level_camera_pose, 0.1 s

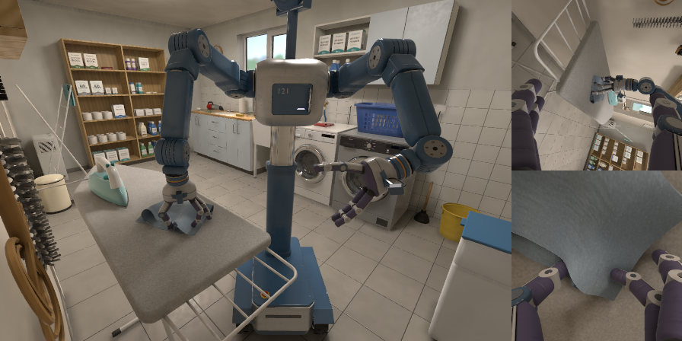R -217 397 623, -1 99 15, 96 -3 27, 76, tips 0 -44 146, 12 74 147, -12 24 146. L 176 244 501, -91 40 -4, -40 -92 -1, 126, tips 0 76 146, 12 -74 147, -12 -74 147. Camera 1296, 0 34 94, 100 0 0
R446599406499599515596497527076t500500500i500500500m500500500 L544561375409540496460408499126t500500500i500500500m500500500

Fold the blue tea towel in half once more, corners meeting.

R446600406500599515596495527075t500502500i500499500 Lt500500499i500501500
